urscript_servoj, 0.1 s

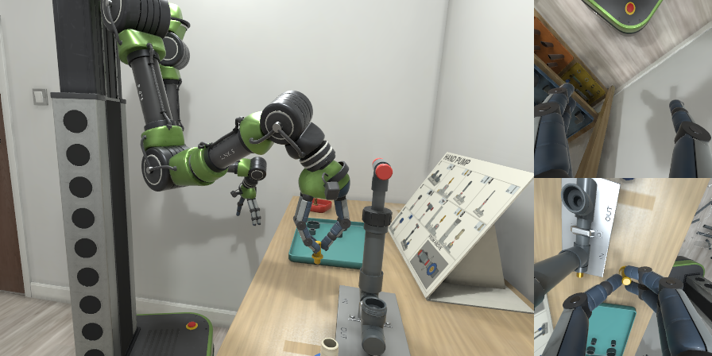R joints 43 12 105 25 -85 144, 471 -521 887, 0 1 -100, -100 4 0, 2, tips 0 -9 145, 12 10 146, -12 9 146. L joints -5 -6 93 -34 -109 -60, 379 252 688, 0 0 -100, -50 87 0, 126, tips 0 75 145, 12 -74 147, -12 -74 147. Torso joints 604. Camera 306 -1046 1103, 12 98 -18, 99 -11 3
servoj([0.7519, 0.2091, 1.8375, 0.4414, -1.4909, 2.5185]) # right
rq_move(252) # right
set_thumb([0.000, -0.009, 0.145]) # right
set_index([0.012, 0.010, 0.146]) # right
set_middle([-0.012, 0.009, 0.146]) # right
servoj([-0.0888, -0.1118, 1.6233, -0.5892, -1.9007, -1.0456]) # left
rq_move(0) # left
set_thumb([0.000, 0.075, 0.145]) # left
set_index([0.012, -0.074, 0.147]) # left
set_middle([-0.012, -0.074, 0.147]) # left
set_torso([0.604])

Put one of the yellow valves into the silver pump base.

servoj([0.8313, 0.3075, 1.7011, 0.3758, -1.4119, 2.5977]) # right
rq_move(255) # right
set_thumb([0.000, -0.006, 0.144]) # right
set_index([0.012, 0.008, 0.145]) # right
set_middle([-0.012, 0.007, 0.145]) # right
